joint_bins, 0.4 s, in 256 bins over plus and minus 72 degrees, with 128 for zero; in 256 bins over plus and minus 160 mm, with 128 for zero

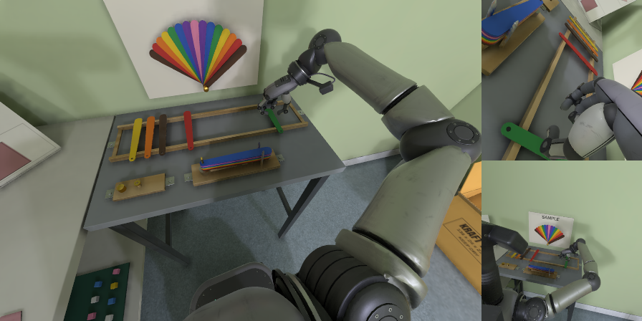R joints 129 64 61 79 -43 -81 -59, 494 -266 57, -1 1 -100, 31 95 0, 15, tips 14 20 91, 14 59 92, 6 36 62, -8 34 56. Torso joints 522. Base. Camera 121 -28 388, 58 -21 -79, -34 -94 0

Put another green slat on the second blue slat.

121 122 127 115 132 120 110 48 128 128 128 128 128 128 128 128 128 128 128 128 128 128 128 128
